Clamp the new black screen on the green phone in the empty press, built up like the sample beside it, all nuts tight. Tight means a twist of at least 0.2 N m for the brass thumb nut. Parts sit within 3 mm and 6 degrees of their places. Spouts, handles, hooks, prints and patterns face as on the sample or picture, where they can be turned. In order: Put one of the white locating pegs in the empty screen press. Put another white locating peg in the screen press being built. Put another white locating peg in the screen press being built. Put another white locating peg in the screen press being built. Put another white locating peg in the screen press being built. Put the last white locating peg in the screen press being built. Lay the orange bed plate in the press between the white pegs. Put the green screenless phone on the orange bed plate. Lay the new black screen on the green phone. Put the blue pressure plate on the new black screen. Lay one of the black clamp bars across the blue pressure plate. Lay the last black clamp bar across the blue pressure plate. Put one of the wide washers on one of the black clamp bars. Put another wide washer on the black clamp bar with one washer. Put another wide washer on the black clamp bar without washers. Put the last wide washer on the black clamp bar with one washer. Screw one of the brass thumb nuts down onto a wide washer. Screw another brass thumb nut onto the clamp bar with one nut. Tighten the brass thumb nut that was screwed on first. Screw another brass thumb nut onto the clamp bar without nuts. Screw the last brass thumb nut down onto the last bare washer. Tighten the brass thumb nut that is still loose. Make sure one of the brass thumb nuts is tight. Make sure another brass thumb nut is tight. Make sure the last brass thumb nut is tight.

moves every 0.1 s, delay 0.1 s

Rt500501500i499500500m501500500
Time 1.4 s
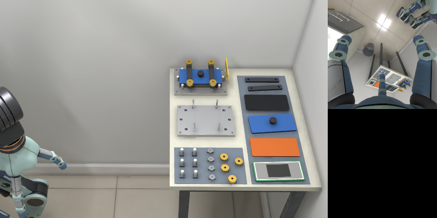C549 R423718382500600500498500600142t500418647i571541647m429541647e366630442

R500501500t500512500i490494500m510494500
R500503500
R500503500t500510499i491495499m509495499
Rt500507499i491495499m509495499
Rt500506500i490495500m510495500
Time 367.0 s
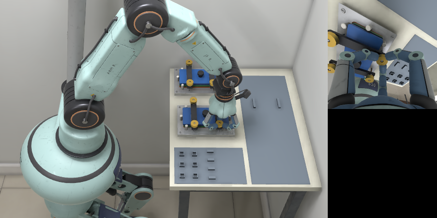C549 R548789477500600500494500400018t500483631i515507632m486510632e490661466

R499498500500557500500i478498485m516485485
R499498501500557500500
R499499501500553500500
R499499501500533500500
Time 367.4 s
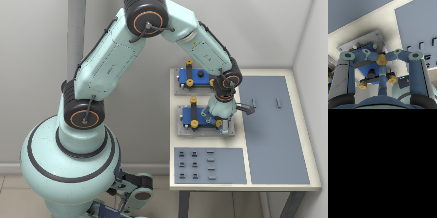C549 R548789477500600500422500438018t500483631i514507632m485510632e491661466

R499498501499512500500
hold
hold
R500500500
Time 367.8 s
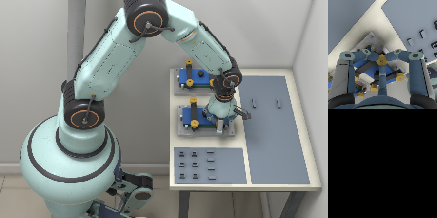C549 R548789477500600499407500463018t500483631i514508632m485509632e490661466

hold
hold
hold
R500500500
hold
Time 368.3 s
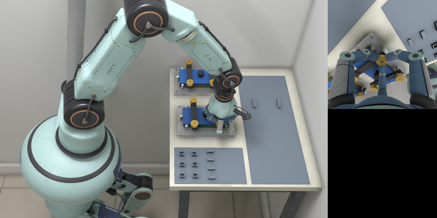C549 R548789476500600499407500463018t500483631i513508631m484509632e491661466

Ri479498486
hold
Ri481496487m517487486
R499499501t500505497i491497495m509493494
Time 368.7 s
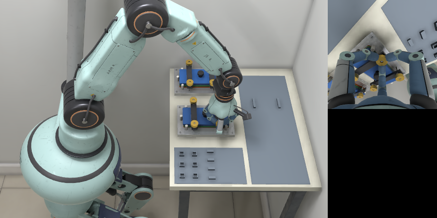C549 R548789476500600499407500463018t500483631i513509631m484509632e491661466

R499498502500500500500t500499500i500499500m501500500
Rt500498500i502501500m499501500
R499499501500499499500t500496500i502503499m497502500
R499500501500485500500i501502499
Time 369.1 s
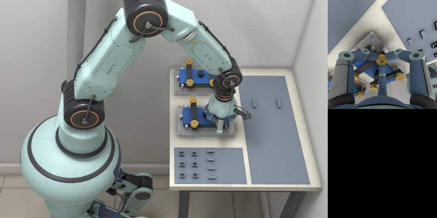C549 R548789477500600500407500463022t500481632i516508633m483510633e490661466

R500500500500463500500
R500500500500450500500m499500500
R500500500500447500500t500501500
R500500500500446500500i502501500
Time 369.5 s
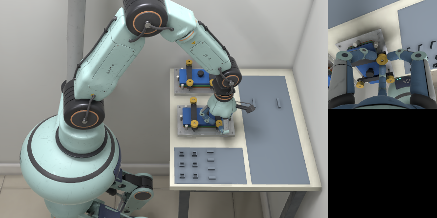C549 R547789477500600500434500425027t500478631i517510632m481511633e490661466

R500500500500446500500
R500500500500445500500
R500501500500446500500t500499501
R500501500500446500500i501500501
